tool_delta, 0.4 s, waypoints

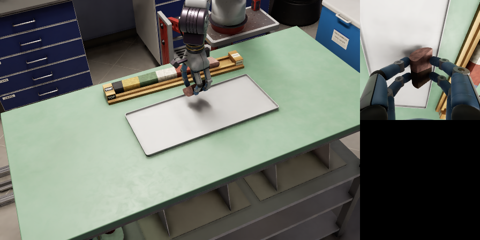R 19 865 1086, 1 100 0, -53 1 85, 37, tips 19 -26 146, 18 27 147, -18 27 147, -18 -25 146. Camera 945, -3 69 73, 100 4 0

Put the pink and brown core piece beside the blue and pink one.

R434538482499500506499t500499500i500499499m500499499r500499500
